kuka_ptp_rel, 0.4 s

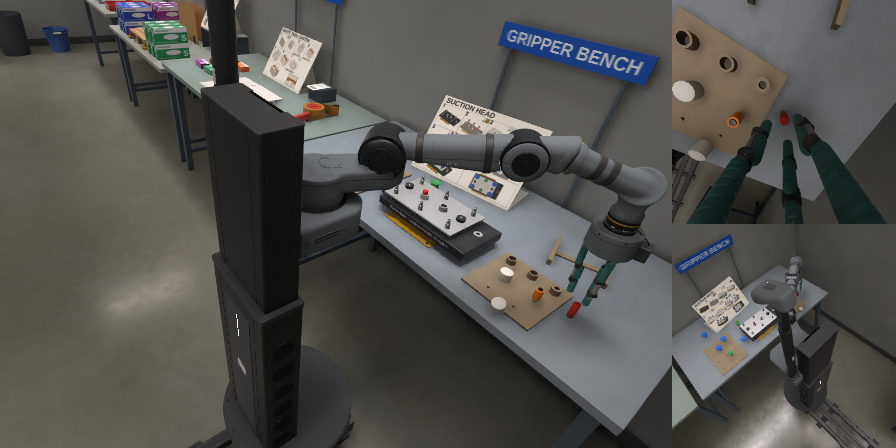R joints 23 29 73 31 -24 86 31, 532 -488 89, 4 -4 -100, 95 -32 6, 39. Torso joints 778. Base. Camera -408 -629 748, 53 61 -59, 79 -60 8

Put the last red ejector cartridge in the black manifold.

PTP_REL {A1 0.71, A2 -0.83, A3 1.25, A4 -0.75, A5 0.24, A6 -0.60, A7 0.35}
